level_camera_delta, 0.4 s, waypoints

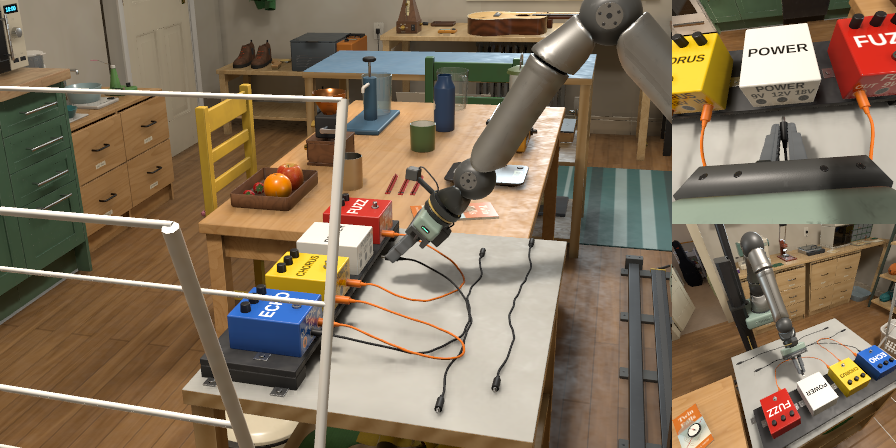R 90 647 1506, -65 73 21, 31 1 95, 11. Base. Camera 712, -1 36 93, 100 4 0

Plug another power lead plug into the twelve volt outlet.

R471503510500500500489 B500500500
